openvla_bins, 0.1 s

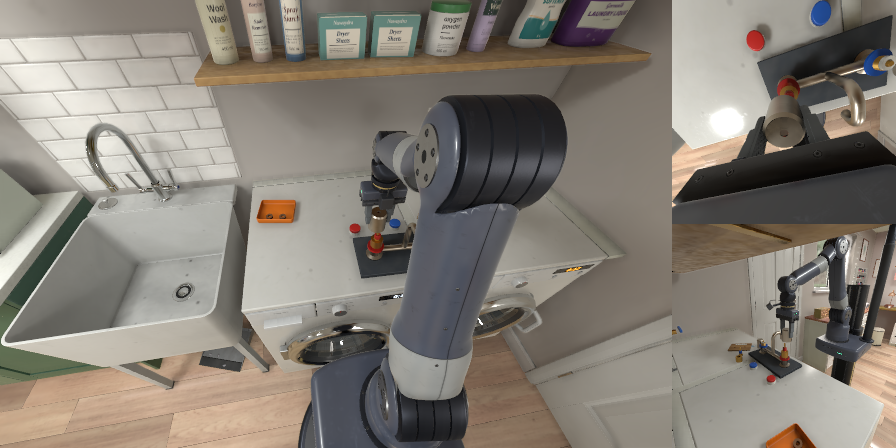R 119 -17 714, -1 67 75, 99 -9 9, 47. Camera 722, 0 -67 -75

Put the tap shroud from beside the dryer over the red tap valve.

129 129 130 128 128 128 84
